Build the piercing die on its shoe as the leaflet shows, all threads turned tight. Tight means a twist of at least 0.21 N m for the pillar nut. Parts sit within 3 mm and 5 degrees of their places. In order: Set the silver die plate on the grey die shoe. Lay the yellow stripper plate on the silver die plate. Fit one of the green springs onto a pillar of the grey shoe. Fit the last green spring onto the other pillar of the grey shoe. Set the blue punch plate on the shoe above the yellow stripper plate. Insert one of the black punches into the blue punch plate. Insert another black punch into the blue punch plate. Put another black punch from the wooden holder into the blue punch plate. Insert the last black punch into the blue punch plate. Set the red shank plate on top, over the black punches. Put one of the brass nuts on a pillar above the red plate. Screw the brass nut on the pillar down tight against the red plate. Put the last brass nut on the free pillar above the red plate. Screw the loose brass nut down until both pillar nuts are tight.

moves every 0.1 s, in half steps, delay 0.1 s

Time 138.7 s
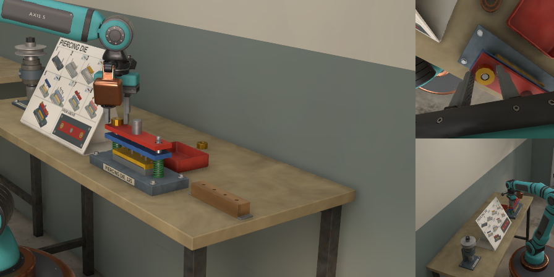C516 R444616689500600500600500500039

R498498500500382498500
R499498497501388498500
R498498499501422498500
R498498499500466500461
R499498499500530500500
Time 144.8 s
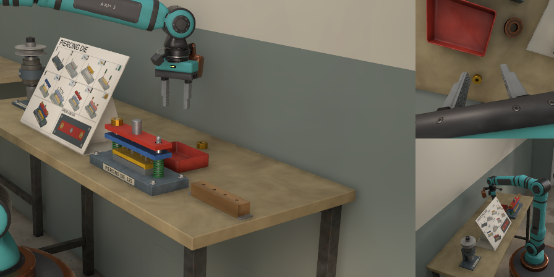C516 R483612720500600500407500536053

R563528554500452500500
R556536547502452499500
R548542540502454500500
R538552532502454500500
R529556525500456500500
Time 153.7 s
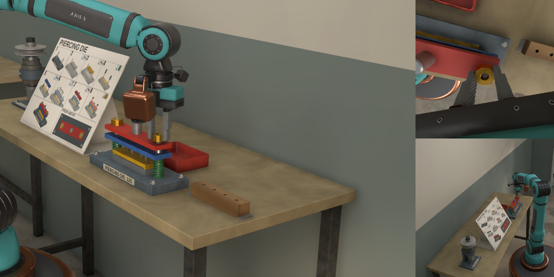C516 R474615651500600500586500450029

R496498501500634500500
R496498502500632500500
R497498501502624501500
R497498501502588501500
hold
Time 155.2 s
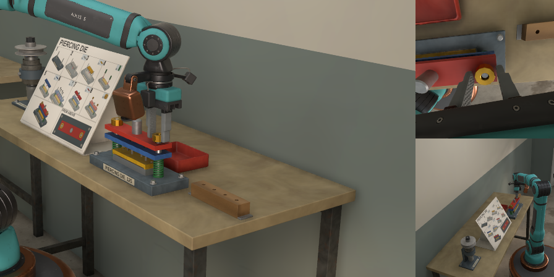C516 R474615651500600501578500438039

R498496501500364500500
R497496499499364498500
R498498500500364498500
R496498500500364498500
R498498499500364500500
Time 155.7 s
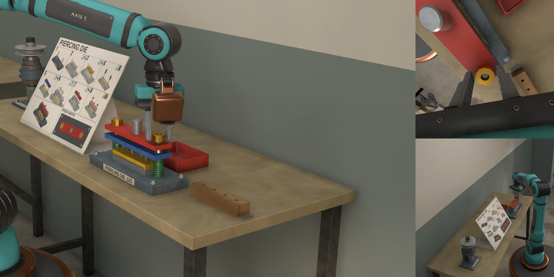C516 R474615651500600500593500536039

R498498499500364500500
R498496499500364500500
R497496500502364499500
R497496499502364499500
R498498501502364499500
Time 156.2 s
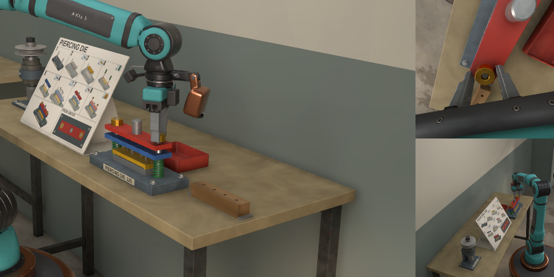C516 R474615651499600500515500599039

R498498500500364500500
R498498500500364498500
R496498499501364498500
R497498498500364500500
R497496500500364500500
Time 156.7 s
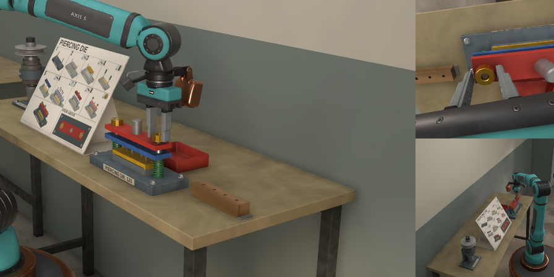C516 R474615651500600500422500563039

R498496501500364500500
R498496501500364500500
R498498500500364500500
R498498500500364500500
R498498499500364500500
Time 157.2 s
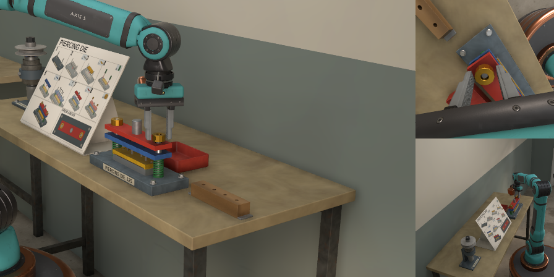C516 R474615651500600500407500464039

R498498499499372502500
R498498499499410502500
R497498500501462502461
R497496499500534500500
R496496500500590500500
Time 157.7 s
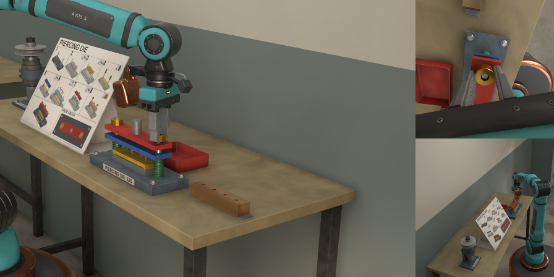C516 R475615651500600500451500413031

R497496499500626500500
R497496500500636500500
R497496500500638500500
R497496501500638500500
R498496500500636500500
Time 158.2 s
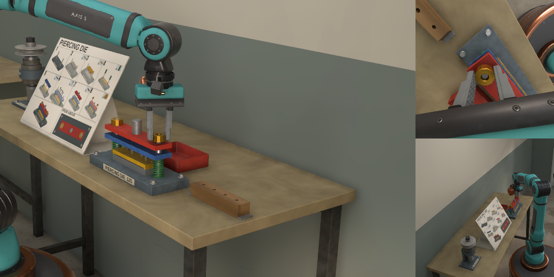C516 R474615651500600500401500488031

R498496500500636500500
R498496500500636500500
R497496499500636500500
R499496498500636500500
R499496499500636500500
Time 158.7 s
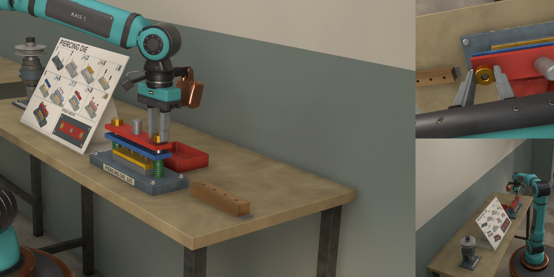C516 R474615651500600500440500580031

R498496499500638500500
R498496499498638499500
R500496498498636500500
R500496498498636500500
R499496498500636500500
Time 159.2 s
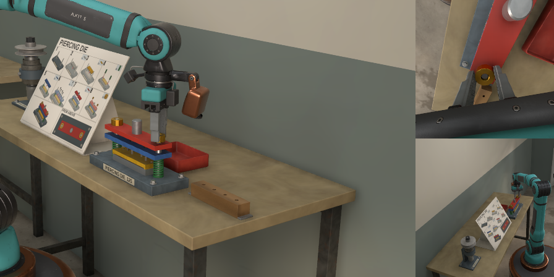C516 R474615651500600500539500592031

R499496498499636498500
R499496498497636500500
R500496497497636500500
R499496497498636499500
R499496498500636500500
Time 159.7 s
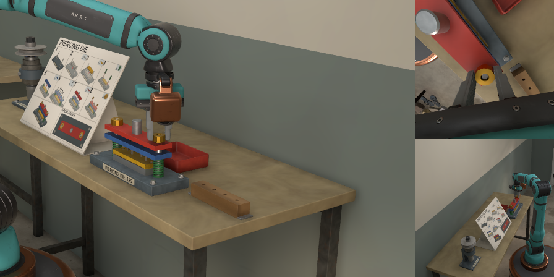C516 R474615651500600500599500512031

R498496496500636500500
R497496496500638500500
R497496497498636501500
R496496498498636501500
R497496497499636501500
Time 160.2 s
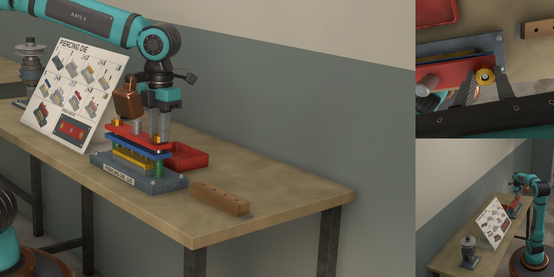C516 R475615651500600500560500420031

R497496498500630500500
R496496499500590500500
R496496497500546500500
hold
hold
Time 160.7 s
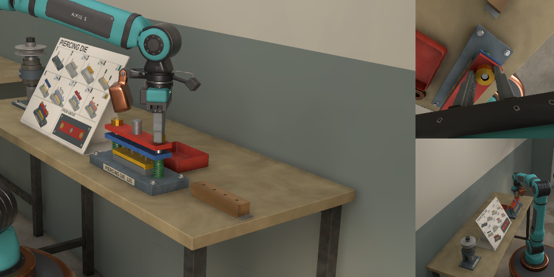C516 R475615651500600500493500400031

hold
R496496498500456500510
R496496498500412500508
R496496500500378500500
R498498500500372500500
